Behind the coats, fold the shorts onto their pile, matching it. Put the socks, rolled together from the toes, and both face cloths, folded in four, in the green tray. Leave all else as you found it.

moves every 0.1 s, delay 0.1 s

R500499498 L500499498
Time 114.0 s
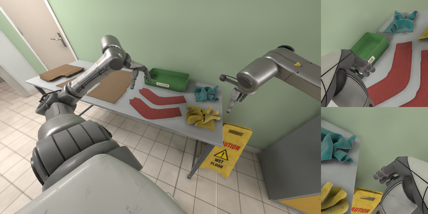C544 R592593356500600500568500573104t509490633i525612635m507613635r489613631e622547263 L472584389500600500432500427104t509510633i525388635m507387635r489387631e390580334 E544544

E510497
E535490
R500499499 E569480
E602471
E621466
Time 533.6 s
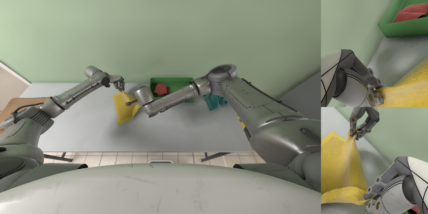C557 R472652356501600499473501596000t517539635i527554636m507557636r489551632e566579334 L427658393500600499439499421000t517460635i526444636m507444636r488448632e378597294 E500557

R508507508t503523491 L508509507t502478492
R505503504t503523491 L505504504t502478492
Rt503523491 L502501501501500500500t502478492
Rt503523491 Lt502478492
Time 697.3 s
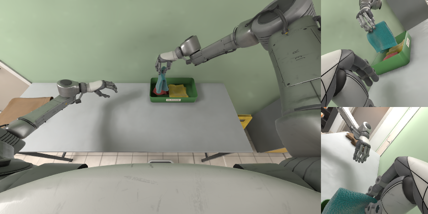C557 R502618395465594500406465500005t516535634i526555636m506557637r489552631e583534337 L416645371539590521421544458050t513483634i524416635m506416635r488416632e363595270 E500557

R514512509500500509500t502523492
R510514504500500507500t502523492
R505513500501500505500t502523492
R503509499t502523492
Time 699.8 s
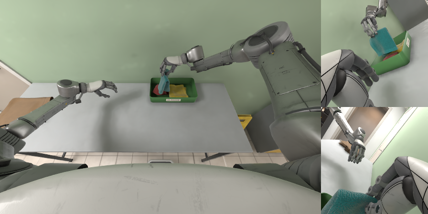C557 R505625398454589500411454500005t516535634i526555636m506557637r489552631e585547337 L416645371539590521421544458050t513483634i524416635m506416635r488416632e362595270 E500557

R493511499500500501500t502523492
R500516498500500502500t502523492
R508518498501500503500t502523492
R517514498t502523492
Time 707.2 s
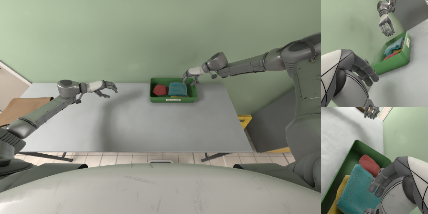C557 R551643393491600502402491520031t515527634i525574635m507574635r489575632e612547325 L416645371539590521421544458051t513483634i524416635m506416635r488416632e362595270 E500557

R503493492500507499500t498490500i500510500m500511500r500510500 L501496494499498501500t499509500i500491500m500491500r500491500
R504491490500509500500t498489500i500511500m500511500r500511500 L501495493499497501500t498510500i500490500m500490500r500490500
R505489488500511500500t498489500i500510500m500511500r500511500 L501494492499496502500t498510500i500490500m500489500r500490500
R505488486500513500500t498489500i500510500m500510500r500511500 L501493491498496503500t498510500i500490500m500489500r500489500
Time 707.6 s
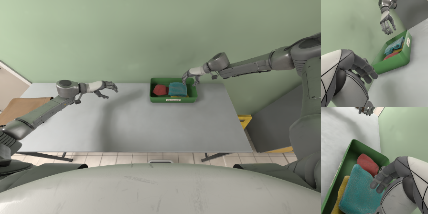C557 R552641390492600503405492531056t513515634i525587635m507587635r489588632e617542321 L416644369537590521422543455072t511493634i524405635m507405635r488404632e360592267 E500557

R505488485500514500500t498489500i500510500m500510500r500510500 L501493490498496502500t498511500i500490500m500490500r500489500
R505489485499514500500t498490500i500511500m500510500r500510500 L501493490498496502500t498511500i500492501m500490500r500490500
R504490485499514500500t498490500i500511500m500511500r500510499 L502493490498495502500t499508499i500494500m500492500r500492499
R503491484499514499500t498490500i500511500m500511500r500511499 L501493490498495502500i500495499m500495500
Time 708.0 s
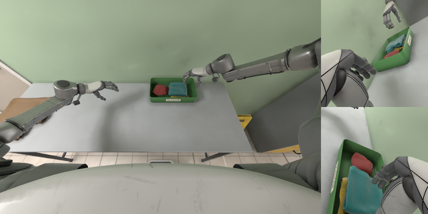C557 R554636385493600504413492549084t510501634i525601635m507601635r489601632e623536316 L416641365532592520423538449100t509507633i525391636m507391635r488390632e356587264 E500557

R503491484500514499500t499490499i500508500m500510500r500509500 L501493490499496502500
R503492485500513500500i500505500r500507500 L501493490499496502500
R503494484500513500500r500503500 L501493490498496502500
R502494484500514500500 L502493490498496502500
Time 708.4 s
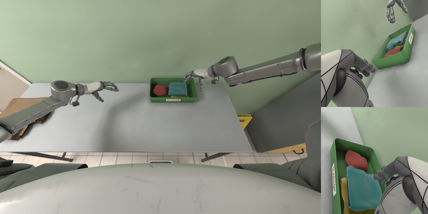C557 R555633380495600504423493564104t509491633i525612635m507612635r488612631e626532312 L416639362529594521425535444104t509510633i525388635m507388635r488387631e354583261 E500557

R501494484500514500500 L501493491498496502500
R501495484499514500500 L501493490499495502500
R501495484499514499500 L501493491499495502500
R501495483500514499500 L501494490498496502500
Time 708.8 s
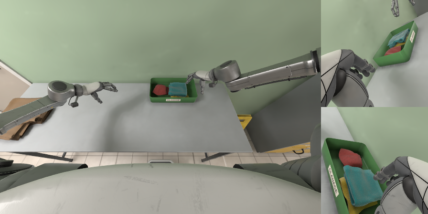C557 R556631374496600505438494578104t509490633i525610636m507612635r488613631e629530309 L416637359525595520428532438104t509510633i525388635m507388635r488387631e351576259 E500557

R501495483500514500500 L501493490498496502500
R500496483499514500500 L501493490498496502500
R500496483499514500500 L501493491498496503500
R500497483500513500500 L501493491498496503500
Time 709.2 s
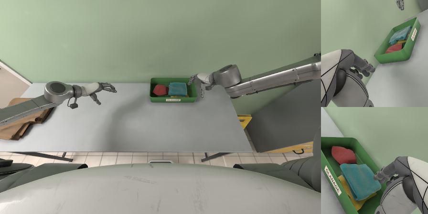C557 R556629366497600505457495590104t509490633i525610636m507613635r488613631e631528306 L416634354520596518432527432104t509510633i525388635m507388635r488387631e349565258 E500557

R500498483500513499500 L501493491498496502500
R499498483500513499500e497500504 L501493490498496502500
R498498484500512500500e496499505 L501494492499496502500
R499499487500510500500 L501494493499497502500
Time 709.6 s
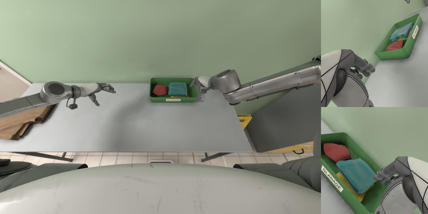C557 R556628360499600505475495597104t509490633i525610636m507613635r488613631e631529307 L416632351515597517435523427104t509510633i525388635m507388635r488387631e348556259 E500557

R500499490500508500500 L501496494499498501500
R500499492499506500500 L501496496499498501500
hold
hold
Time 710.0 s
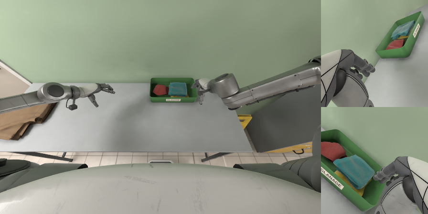C557 R555628356499600505485495599104t509490633i525610636m507613635r488613631e631529307 L417631349513598516437521425104t509510633i525388635m507388635r488387631e348552259 E500557

hold
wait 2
L501499498
hold
hold
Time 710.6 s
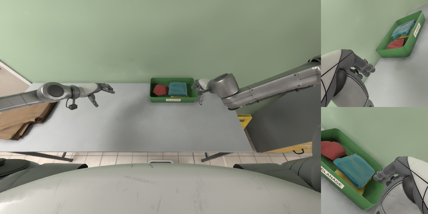C557 R555628356499600504486495599104t509490633i525610636m507613635r488613631e631529307 L417631349513598516438521425104t509510633i525388635m507388635r488387631e348551260 E500557

hold
hold
hold
hold
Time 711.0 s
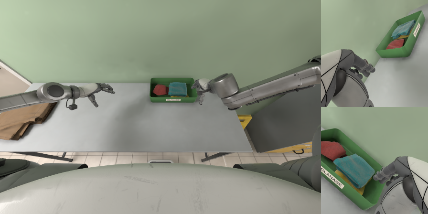C557 R555628356499600504486495599104t509490633i525610636m507613635r488613631e631529307 L417631349513598516438521425104t509510633i525388635m507388635r488387631e348551259 E500557

hold
hold
hold
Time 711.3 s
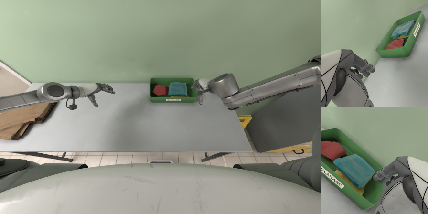C557 R555628356499600504486495599104t509490633i525610636m507613635r488613631e631529307 L417631349513598516438521425104t509510633i525388635m507388635r488387631e348551260 E500557

hold
L500499499
done
